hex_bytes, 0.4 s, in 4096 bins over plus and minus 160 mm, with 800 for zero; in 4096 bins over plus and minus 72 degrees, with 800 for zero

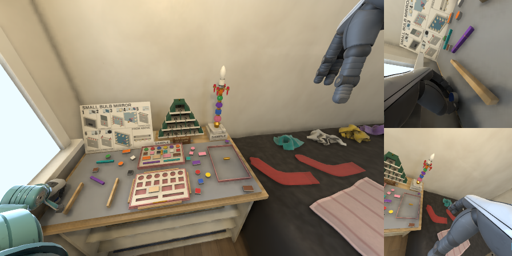R 234 63 231, 0 100 0, 49 0 87, 96, tips 15 -12 123, 21 106 124, 4 106 125. L -581 565 321, -45 89 -4, 15 3 -99, 22, tips 15 -26 125, 21 -65 126, 4 -62 127. Base. Head 29 33. Camera 1361, 0 54 84, 100 0 0

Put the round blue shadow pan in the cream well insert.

80080080080080080000080080080080080080080080080085280E64E800800800F4180C7937DD7FD8237F27FF8257E9800800800800800
